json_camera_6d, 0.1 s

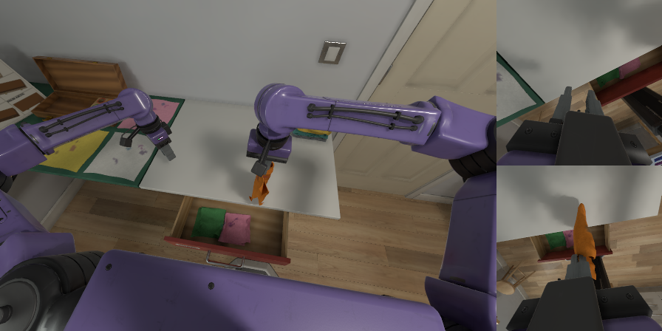R 40 7 505, -8 53 85, 98 18 -2, 3. L -294 -43 679, 10 62 78, 68 53 -51, 29. Base. Head 9 57. Camera 1520, 0 -54 -84
{"right": {"position": [0.040, 0.007, 0.505], "rotation": [0.158, -0.833, 0.531, 0.984, 0.176, -0.016], "gripper": 0.003}, "left": {"position": [-0.294, -0.043, 0.679], "rotation": [0.724, -0.579, 0.374, 0.683, 0.525, -0.508], "gripper": 0.029}, "base": [0.000, 0.000, 0.000], "head": [0.150, 1.000]}

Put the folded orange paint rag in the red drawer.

{"right": {"position": [0.030, 0.048, 0.484], "rotation": [0.157, -0.830, 0.535, 0.985, 0.172, -0.021], "gripper": 0.005}, "left": {"position": [-0.294, -0.043, 0.679], "rotation": [0.724, -0.580, 0.374, 0.683, 0.526, -0.508], "gripper": 0.029}, "base": [0.000, 0.000, 0.001], "head": [0.149, 0.999]}
